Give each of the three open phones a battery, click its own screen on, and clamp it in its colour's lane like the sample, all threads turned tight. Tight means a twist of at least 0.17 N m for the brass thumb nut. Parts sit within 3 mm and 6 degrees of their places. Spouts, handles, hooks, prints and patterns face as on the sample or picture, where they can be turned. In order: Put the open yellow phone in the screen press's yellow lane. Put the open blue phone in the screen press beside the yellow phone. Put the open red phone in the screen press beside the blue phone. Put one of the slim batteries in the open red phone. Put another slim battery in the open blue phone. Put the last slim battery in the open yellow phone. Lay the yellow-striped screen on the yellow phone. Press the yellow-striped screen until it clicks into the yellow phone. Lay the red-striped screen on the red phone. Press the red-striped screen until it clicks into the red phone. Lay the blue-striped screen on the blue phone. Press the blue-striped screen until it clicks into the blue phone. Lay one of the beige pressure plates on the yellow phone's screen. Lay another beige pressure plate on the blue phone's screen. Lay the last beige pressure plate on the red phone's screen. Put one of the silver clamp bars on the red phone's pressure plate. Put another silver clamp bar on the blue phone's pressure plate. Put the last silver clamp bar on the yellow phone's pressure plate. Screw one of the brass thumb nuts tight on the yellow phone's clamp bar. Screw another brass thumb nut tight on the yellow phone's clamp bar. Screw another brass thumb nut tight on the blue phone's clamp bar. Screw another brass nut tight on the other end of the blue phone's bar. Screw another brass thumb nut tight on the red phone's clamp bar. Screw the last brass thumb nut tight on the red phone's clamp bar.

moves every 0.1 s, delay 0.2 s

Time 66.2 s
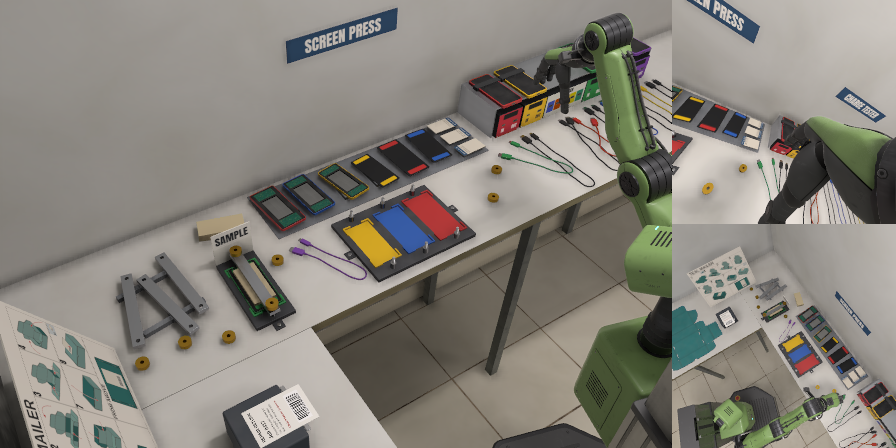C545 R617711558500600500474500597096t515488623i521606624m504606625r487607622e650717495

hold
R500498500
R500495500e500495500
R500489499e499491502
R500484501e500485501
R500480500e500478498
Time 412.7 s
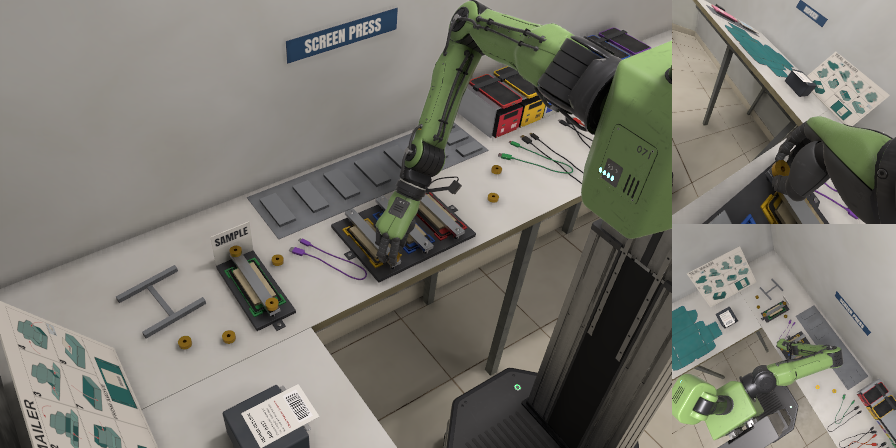C545 R530773497494600498443495418017t516532624i525565625m505564624r490540561e571674562

R500499498500518498500
R500499498500518498500t504533485m501487495r500501498
R500500497500518499500
R500500497501518499500
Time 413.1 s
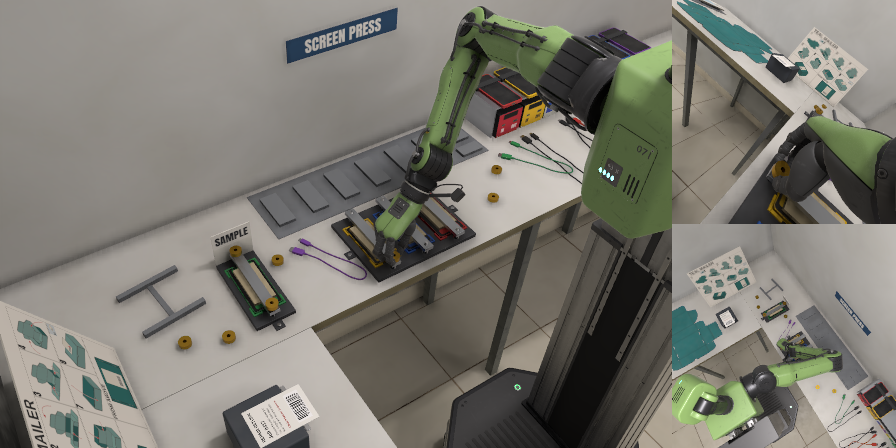C545 R530773497498600499425498434017t515531624i525563625m505563624r490541558e575677562

R500499498501518499500i496484494r500501499e520520496
R500499498500519499500
R500500498500518499500
R500500498500518499500t508534485m499486494r500501500
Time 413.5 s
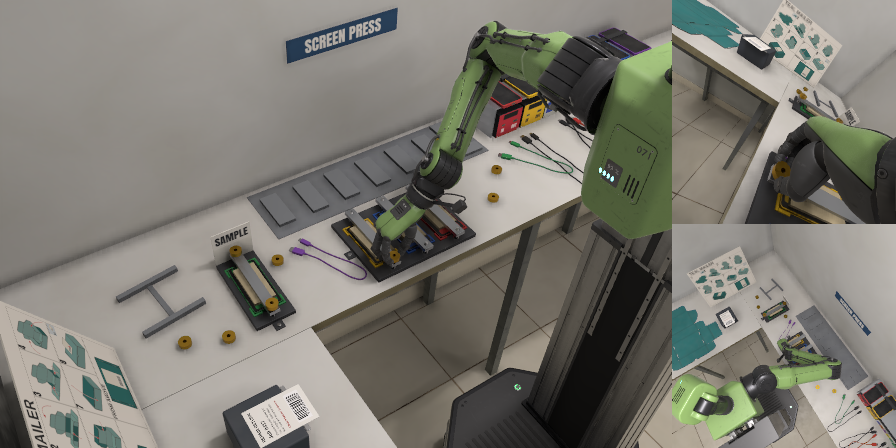C545 R530773496499600500408499461017t512531624i525562625m506564624r490542556e583685561

R499499499500518498500
R499500499500518498500
R499500499500518498500
R499500499499519498500
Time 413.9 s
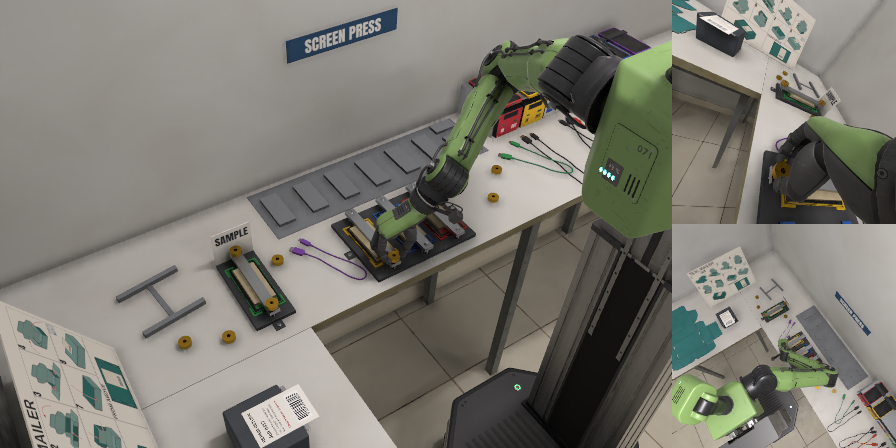C545 R530773496501600500401501484017t513531624i524562625m505563624r490543556e590695558

R499500499499519498500
R499500499499518498500
R499500499499516498500
R499500499499510499500t507536484m501489496
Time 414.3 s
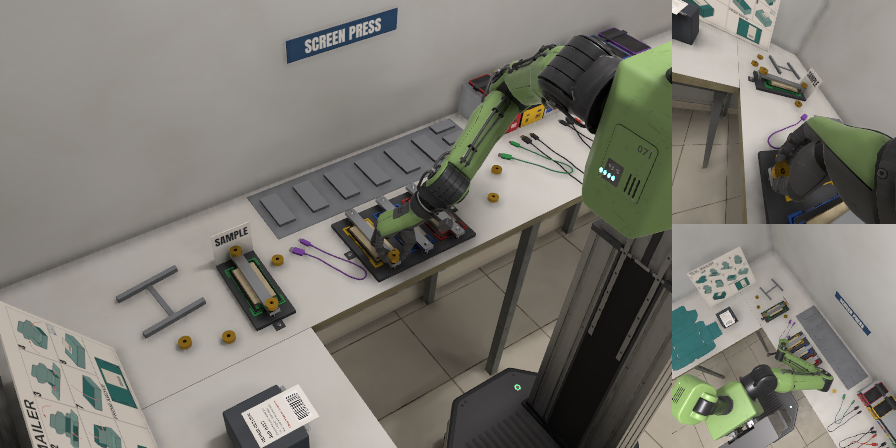C545 R529773496504600498401504512017t514530624i524562625m505562624r490543556e595703552

hold
R499500498500501500500
hold
hold
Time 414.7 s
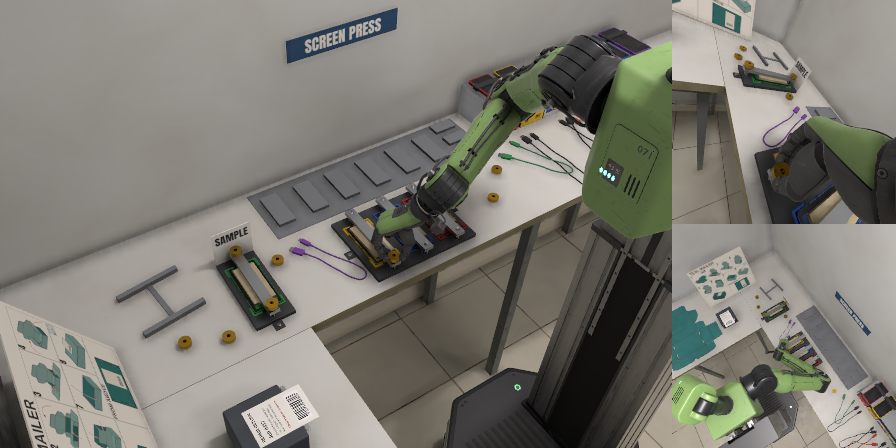C545 R529773497505600496404506528018t515530624i524562625m505562624r490543556e596707550

R500500499t504528489i498488496m500492497
R500500500500500500500t501510498i499496499m500497499
Rt500499500i500501500m500501500
R500500499500497500500t500498500i500502500m500502500
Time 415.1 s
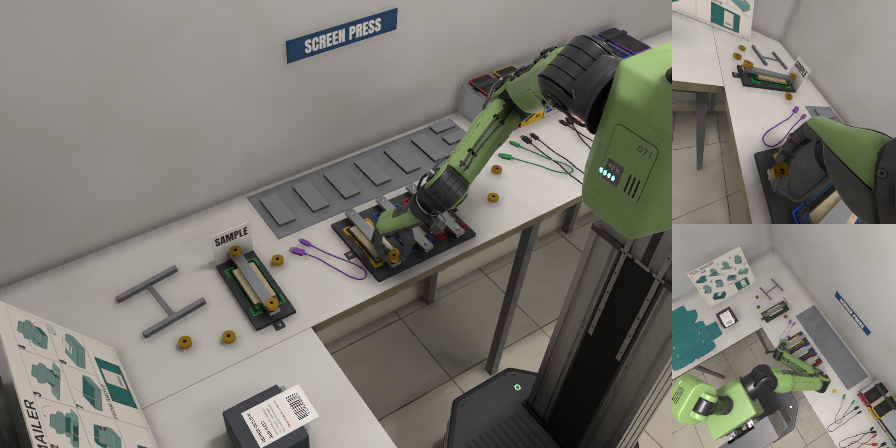C545 R529773497505600496404506528018t515529624i524562625m505562624r490543556e596707549

R501500499501486501500t500498499i500504500m500504500
R501500500502474503500t500497499i500505500m500504500
R501501500502468504500t500493499i500506500m500509500r500498504
R502501500501467503500t500494500m501506501r500499505
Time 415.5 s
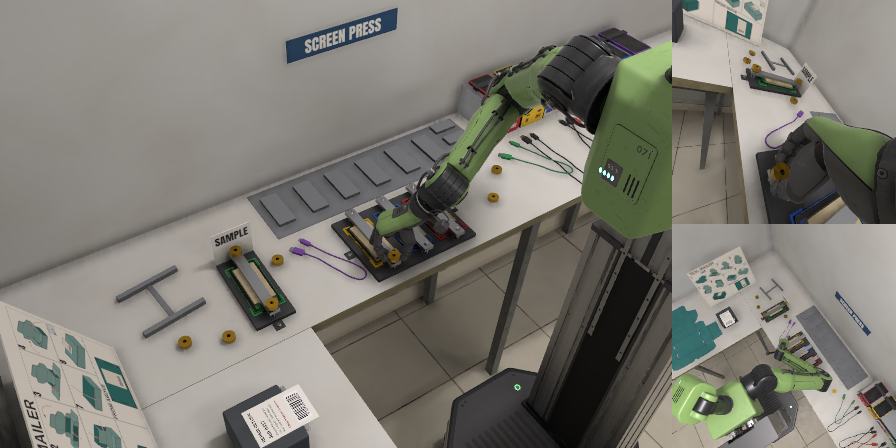C545 R529773496504600498401505514025t515526624i524565625m505565624r490543556e595705551

R502500500500467503500t500497500i500503500m501503501r500499505
R501500500499467502500t500501500r500499505
R500500500499467502500t500502500r500499505
R500500500499467502500r500499504
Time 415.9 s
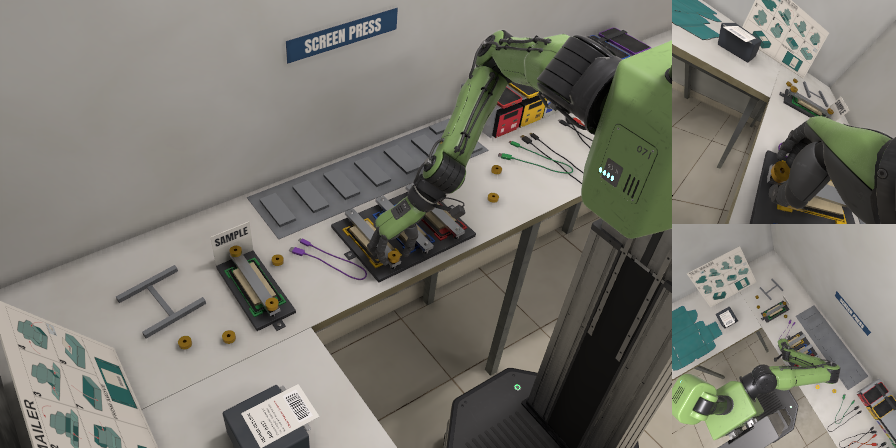C545 R529773497500600500404500470036t515520624i524570625m506572625r490542561e587690560

R501500500499468504500
R502500500499470506500t500504500i500497500m500497500
R501499499500481504500t500511500i500489500m500489500
Rt500511500
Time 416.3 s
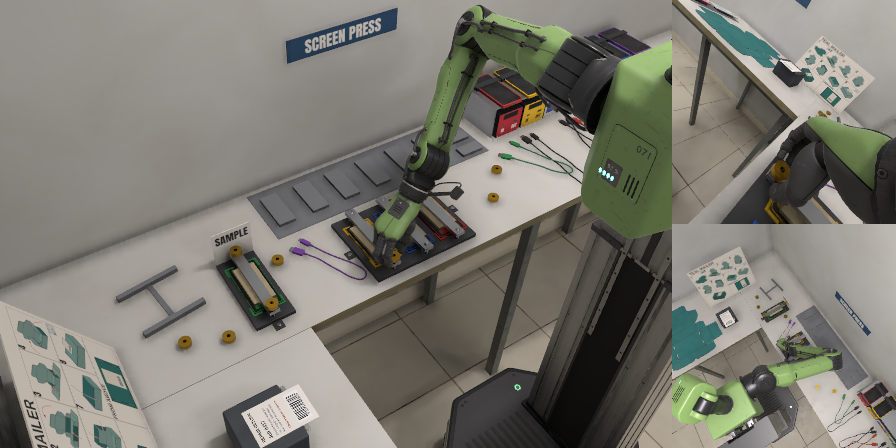C545 R529774497496600499431496428034t515522624i524571625m506571625r490541566e574676562

Rt500503500i499499500m500499500
Rt501514496i498495498m500496498r500500499
Rt503527489i498489495m499490494r500500497
Rt504535485i498484494m499485493
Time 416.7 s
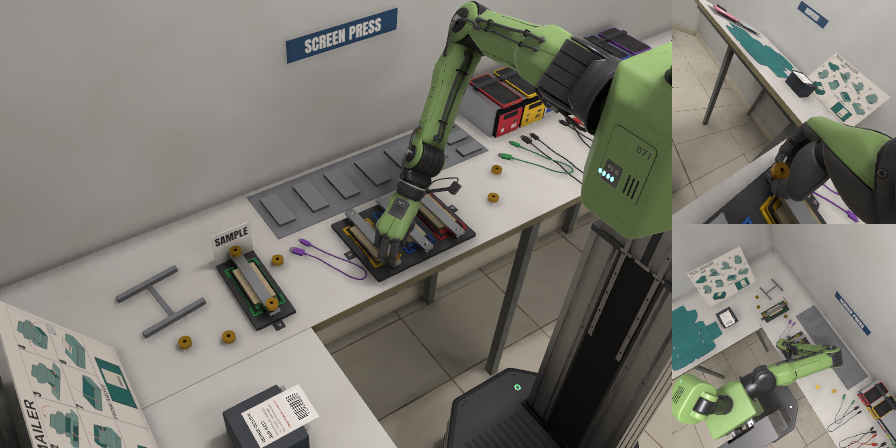C545 R529773497493600498444494417022t515527625i524564626m506564626r490541566e571674562

Rt505532486i498484494r500500497
R500499499t505533486i497482494m500484493r500500497
hold
R500499499499502500500r500500497
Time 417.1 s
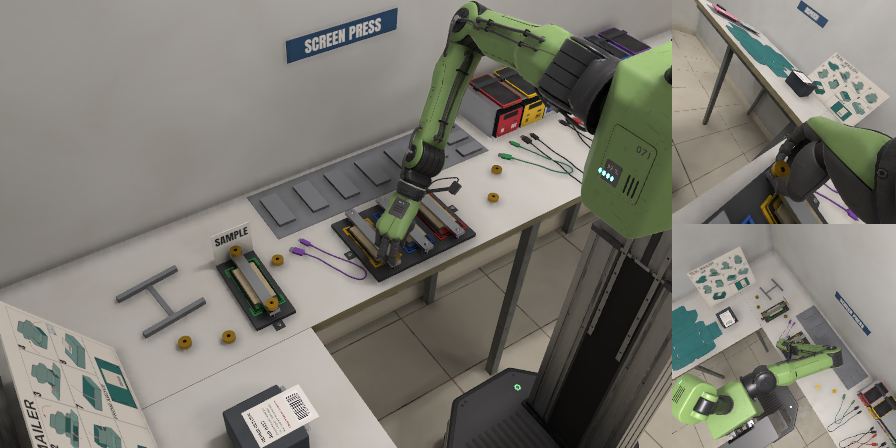C545 R529774497493600498444494418018t514531624i524564625m506563624r490541562e571674562

R501500499499511498500t505533485r500501497
R501500498500522495500
R501500497500527495500
R501500497500525497500r500501498
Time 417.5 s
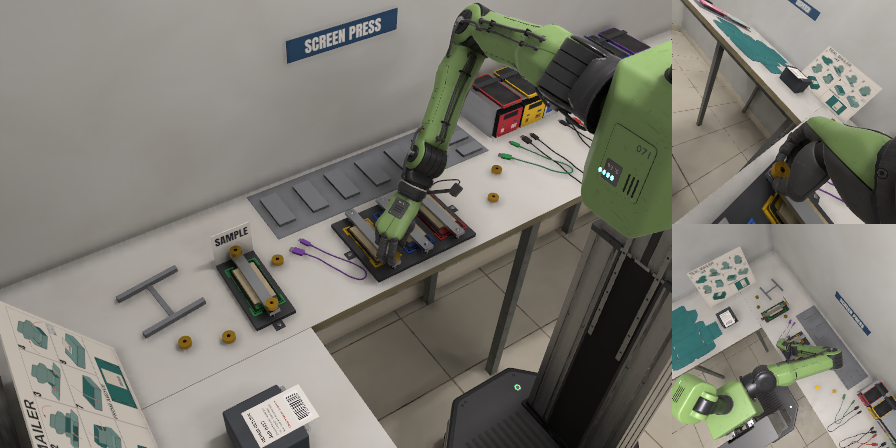C545 R529774497494600498438494422018t514530624i524564625m507563624r490541559e573675562

R501499497500516499500
Rt508534484i497484494
hold
hold
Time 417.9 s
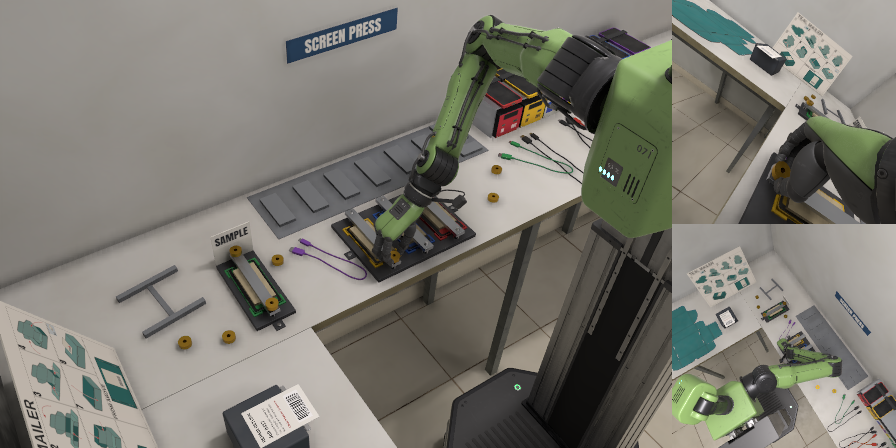C545 R529774497498600499415498447018t512530624i524563625m507563624r490542556e580682562

R501499498500510499500t509534484r500501499
R501499498500520498500
R501499497501523498500
R500499497501524498500
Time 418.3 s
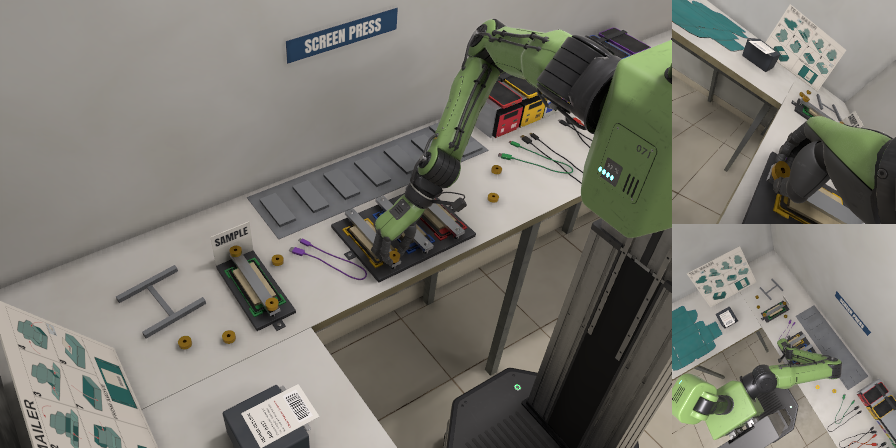C545 R529774497499600499412499453018t513530624i523563625m507563624r490543556e582684562

R500499498500524498500
R500499498499523497500
R500499497499517498500t508535484m498486494
R500499497499511499500
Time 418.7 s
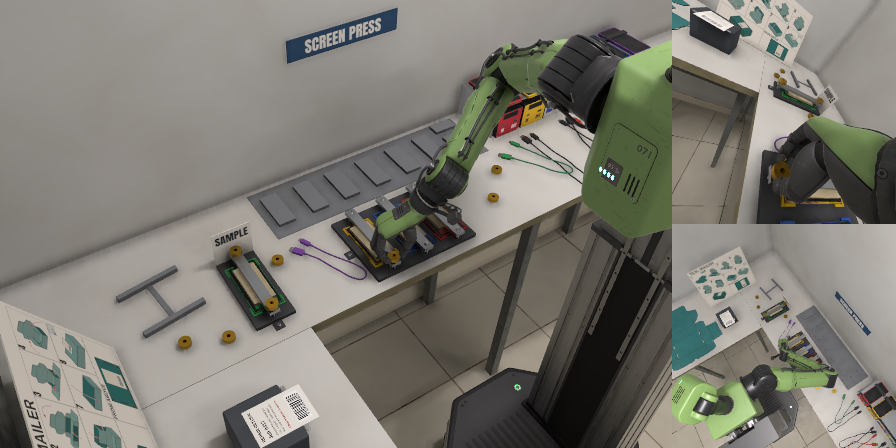C545 R529774497502600500400502491018t514530624i523563625m507562624r490543555e591696557

R500499498499508499500
R500499498500508499500m500488495
R500499497500508499500
R500499497499509499500
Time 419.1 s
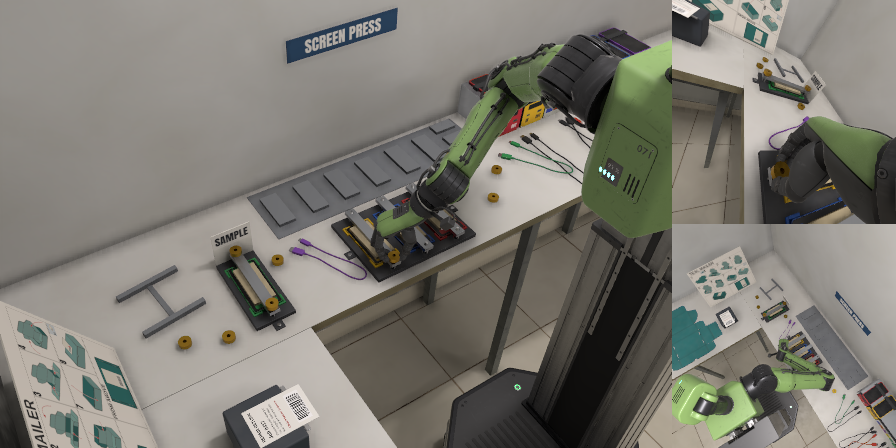C545 R529774497504600498400504507018t516529624i523563625m505561623r490543555e594702554

R500499497498515498500
R499499498498519498500t504528489i499488496m500492497
R499499498499513499500t501510498i500496499m500497499
Rt500499500i500501500m500501500
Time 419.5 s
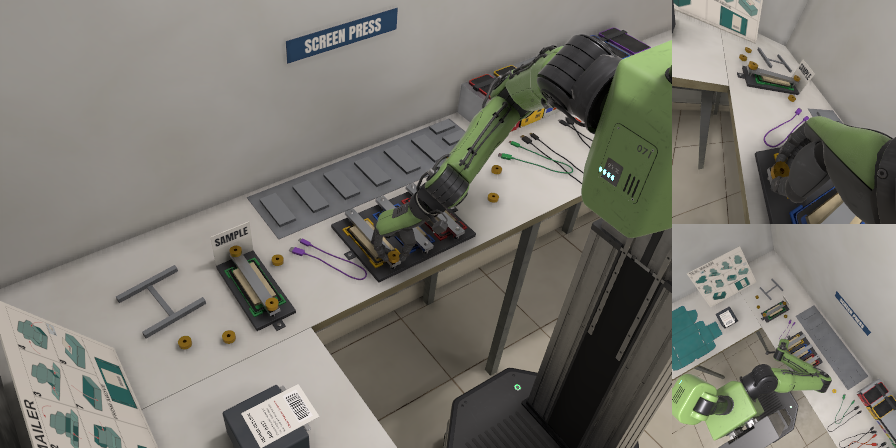C545 R529774497506600496404507527018t516529624i523563625m505561624r490543555e596706550

R500500499500501500500t501498500i499503500m500502500
R501500500t501498499i499504500m500503500
Rt501498499i500505500m500504500
Rt501495500i500505501m500508501r500498504
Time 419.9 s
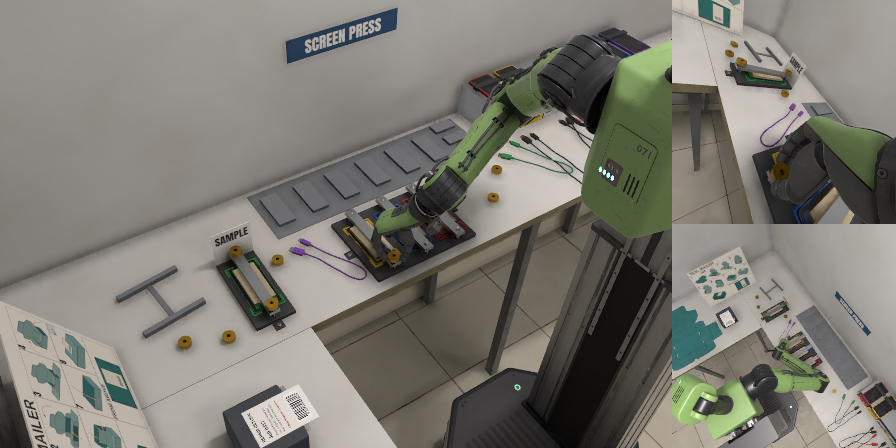C545 R529773497506600495406507534023t515525625i523564625m505562624r490543555e596709548

Rt500496500i501504500m501506501r500497506
Rt500498500m501505501r500498507
Rr500499506
Ri500501500r500500505
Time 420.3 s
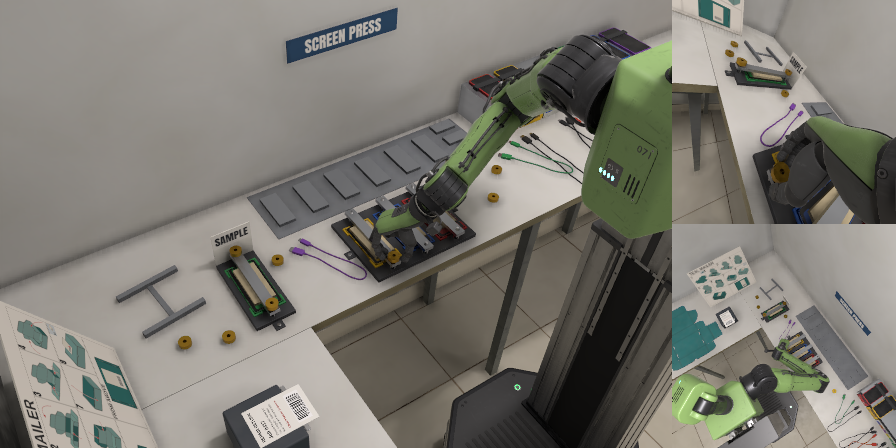C545 R529773497506600495406507534033t516521624i523570625m506570625r490541560e596709548

R500500499500497500500
R500500499501485502500r500500502
R501500500502473503500
R501500501502467504500
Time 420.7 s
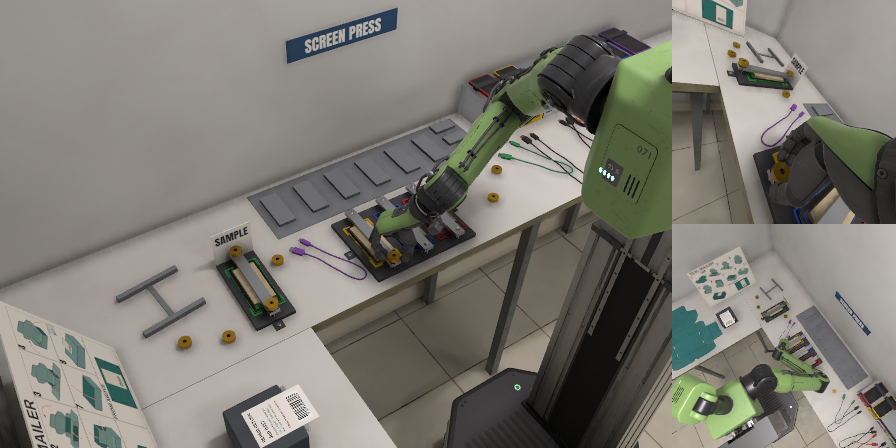C545 R529773497506600495406507532034t516522624i524571625m506571625r490541565e596708548

R501500500501465504500
R501500499500465503500
R501500499500466502500
R500500499499466502500
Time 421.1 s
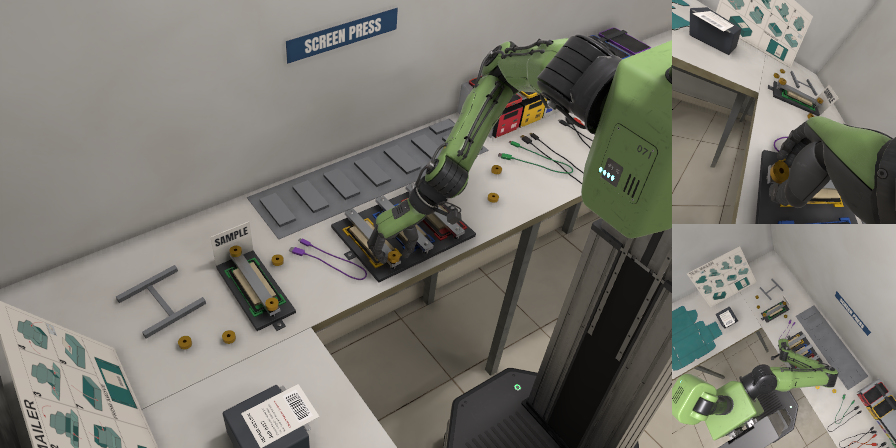C545 R529773497502600500401502487034t516522624i524571625m506571625r490540566e590695558

R500500500499466502500
R501500500499465504500
R502500499499468505500t499503500i500497500m500497500
R501499499499481504500t499511500i500489500m500489500
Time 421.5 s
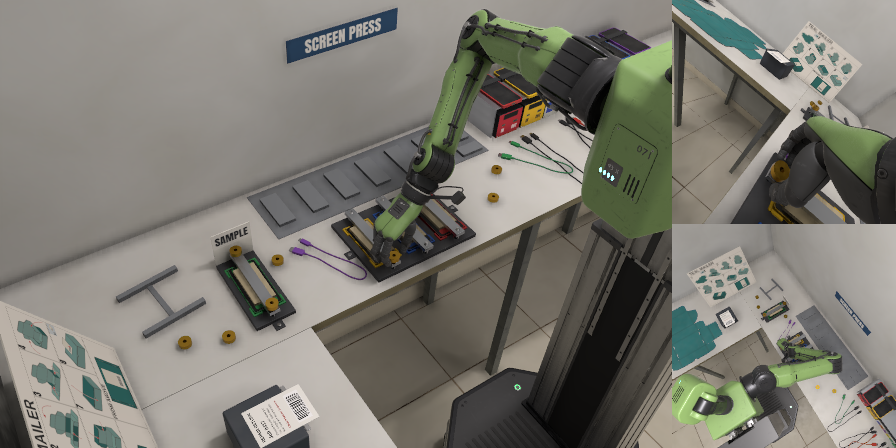C545 R529773497497600499425497433034t516522624i524571625m506571625r490540566e577679562

R501499500500493501500m500489500
R500499500500499500500t500510500i500496500m500495500
Rt501504499i499498499m500497498
Rt502518494i498491497m500491495r500500498
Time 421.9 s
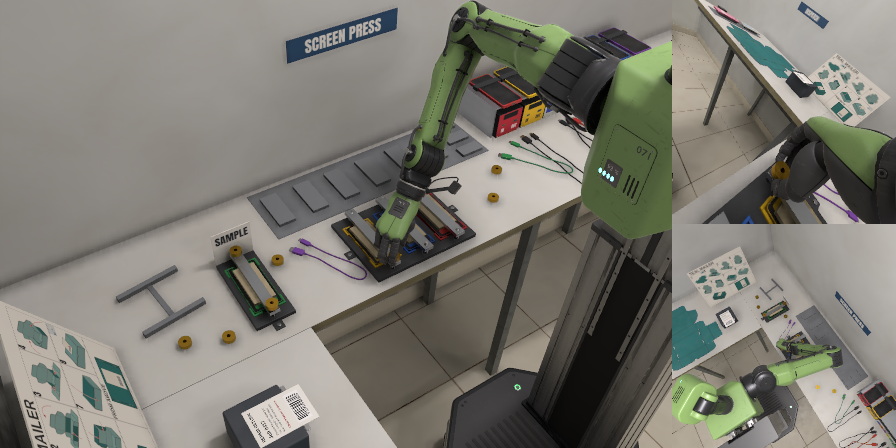C545 R529773497493600498444494417021t515528625i524564626m506564626r490540566e571674562

Rt504530487i498484494m499485492r500500497
Rt504533485i498482493m499483492
Rt503533485i497481493m499481492r500500497
Rt502530488i497483494m499483493r500500497
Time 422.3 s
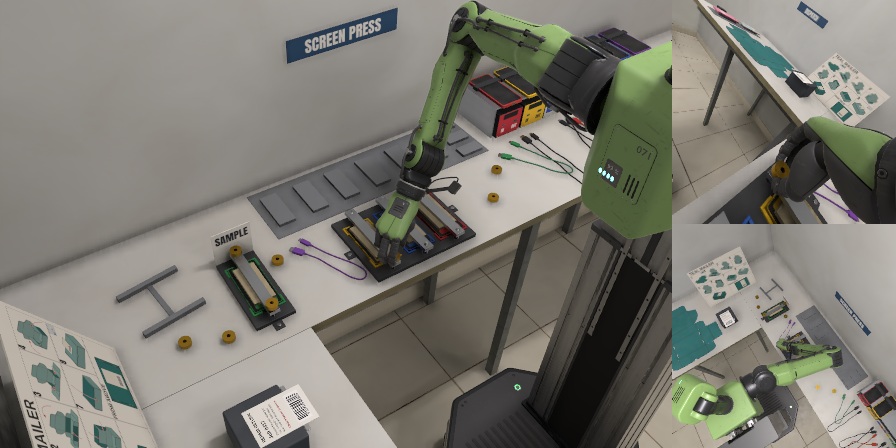C545 R529773497493600497444494417019t516530624i524563625m506564625r490541564e571674562

Rt501522492i497487496m499486495
Rt501523492r500500497
R500500500500502500500
R500500500500512497500r500501497
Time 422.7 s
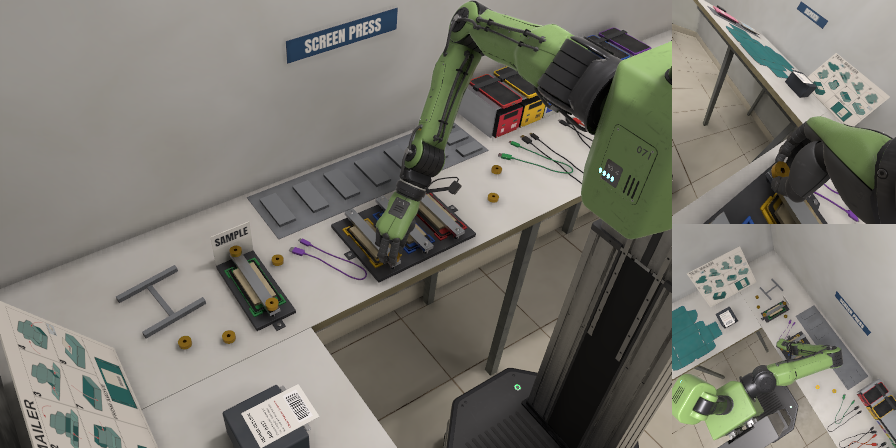C545 R529773497493600497444494417019t516530624i524563625m506563625r490541561e571674562

R500500499500522495500
R500500499500526496500
R501500499500526497500i499488496r500501498
R501499499500516499500t503526490m500486494
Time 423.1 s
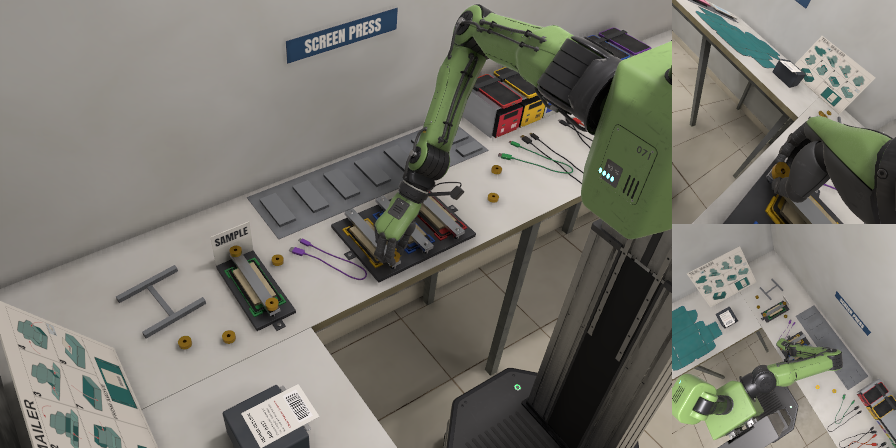C545 R529773496497600498431497428019t515529624i523562625m506563625r490541558e573676562

Rt504530488i498486495m500484493r500501499
Rt505533486i497485495m500483492
R501500499500500500500t505534484i497485494m499482491
hold
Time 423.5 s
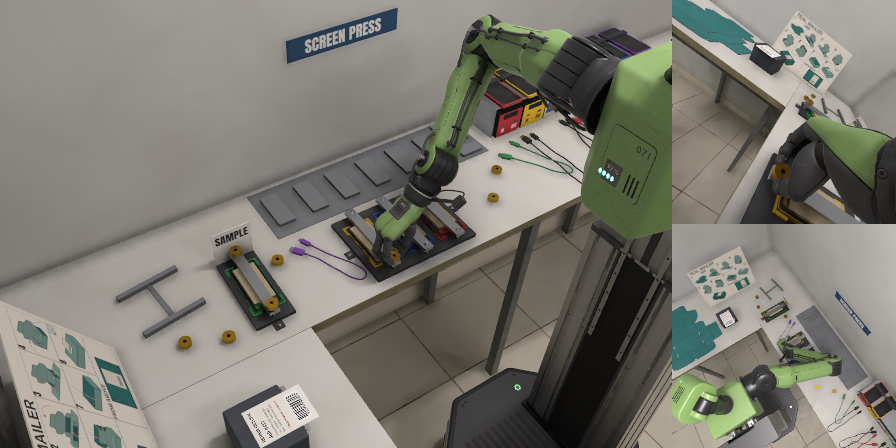C545 R529773496499600499415499448018t514529624i524561625m506563625r490542556e579682562

Rt505534485
R501499500500501500500
R500499500501510499500
R500500500501519499500
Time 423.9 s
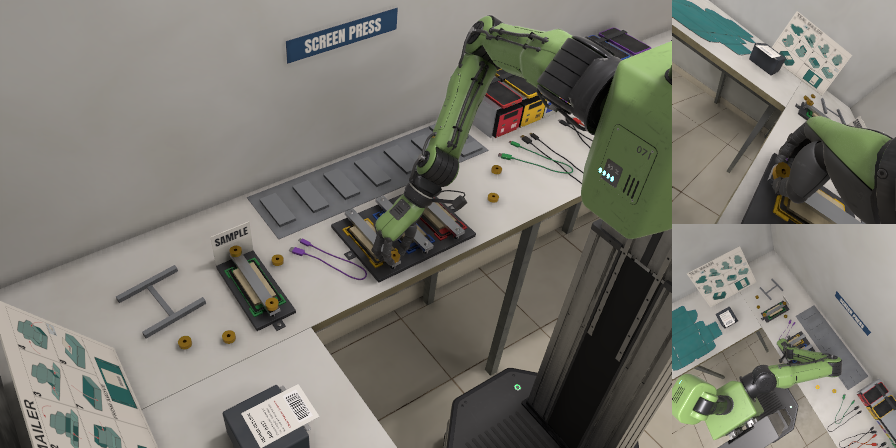C545 R530773496499600499415498448018t514530624i523561625m505563625r490543556e580682562

R500500500500523499500
R500499500500524498500
R500500500500524498500
R499500499500524497500
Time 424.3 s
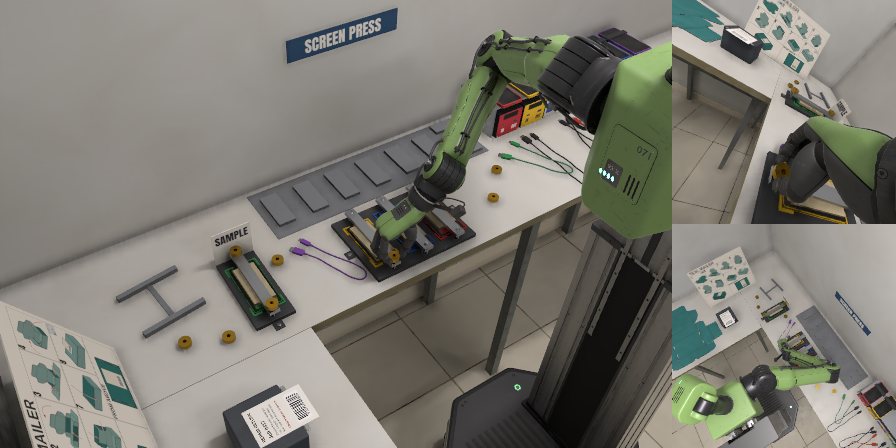C545 R529773496500600500405500469018t514529624i523561625m505563625r490543556e586689560

R499499500500523497500
R499500500499523497500
R499500501498524497500
R500500501498522497500t504527490i498490497m500487495
